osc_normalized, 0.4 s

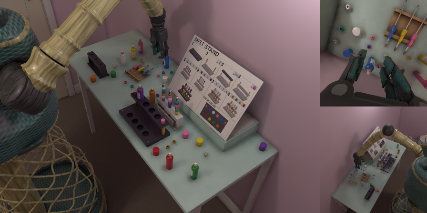R 802 65 910, 6 -4 -100, -22 97 -5, 45. Base. Camera 25 -1104 1901, 39 59 -71, 83 -55 0

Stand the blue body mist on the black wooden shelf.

[0.035, 0.003, -0.038, 0.000, 0.000, 0.000, 0.14, 0.000, 0.000, 0.000]
